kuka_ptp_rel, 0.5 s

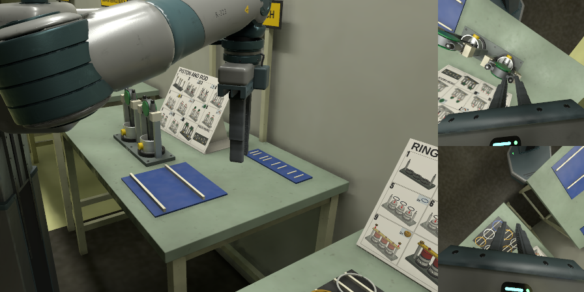R joints 106 66 -91 117 102 -99 74, 500 -378 328, 0 0 -100, 39 92 0, 26. L joints 89 127 -83 141 95 -93 -99, 173 552 243, 0 -1 -100, -92 39 0, 21. Torso joints 807. Base. Camera 396 -1015 604, 10 92 -38, 100 -10 1

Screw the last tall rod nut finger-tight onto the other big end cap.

R: PTP_REL {A1 0.10, A2 -0.03, A3 0.05, A4 -0.06, A5 0.10, A6 -0.11, A7 -0.01}
L: PTP_REL {A1 -2.50, A2 0.26, A3 1.28, A4 0.15, A5 0.23, A6 1.76, A7 59.53}
SET_torso({t1 -1.1})
